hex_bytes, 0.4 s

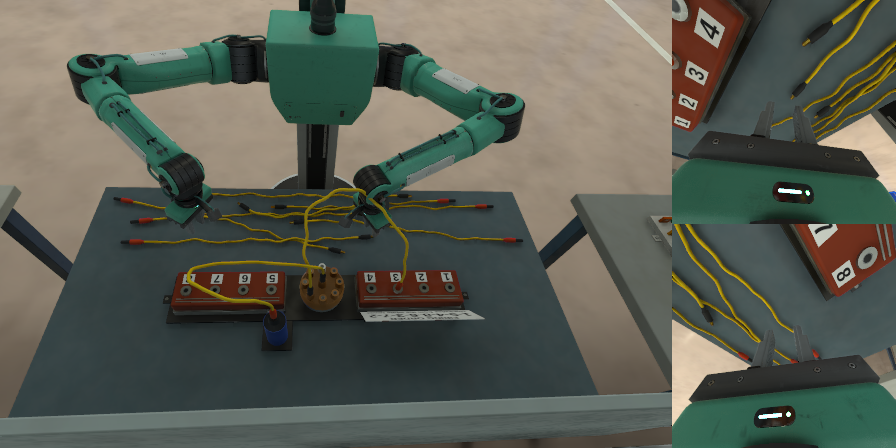R -316 798 547, -12 99 5, -45 -1 -89, 28. L 160 828 580, 15 98 10, -52 -1 85, 28. Base. Camera 945, 6 81 58, 100 -7 0

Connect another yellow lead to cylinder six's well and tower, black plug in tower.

3EE93B9D27194304F8BDE90A99F8958F7471A9EBDD800800800
